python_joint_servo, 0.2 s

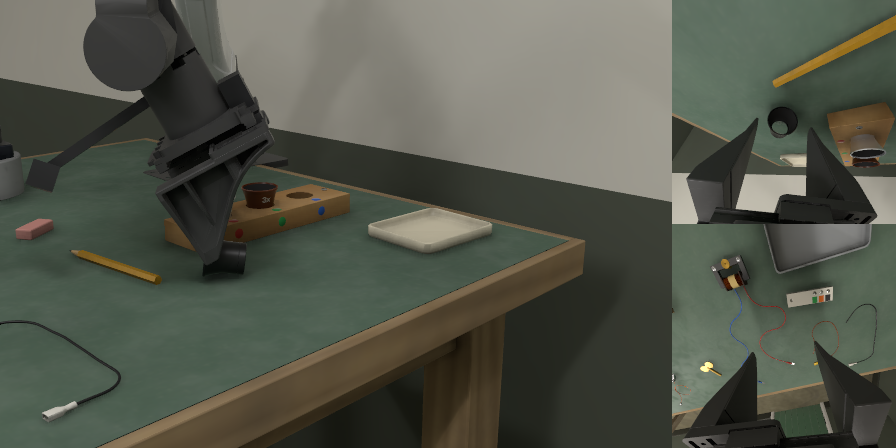R joints 0 24 74 81 90 1, 400 -296 127, 3 1 -100, 2 100 1, 75. L joints 39 40 69 73 117 96, 420 54 33, 25 37 -89, -83 56 1, 64. Camera 998 -303 248, -72 63 -29, 66 75 0
right.servo_j([0.004, 0.416, 1.293, 1.407, 1.563, 0.024])
right.gripper.move(0.075)
left.servo_j([0.685, 0.706, 1.210, 1.275, 2.035, 1.669])
left.gripper.move(0.064)

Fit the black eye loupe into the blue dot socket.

left.servo_j([0.742, 0.744, 1.171, 1.333, 2.165, 1.749])
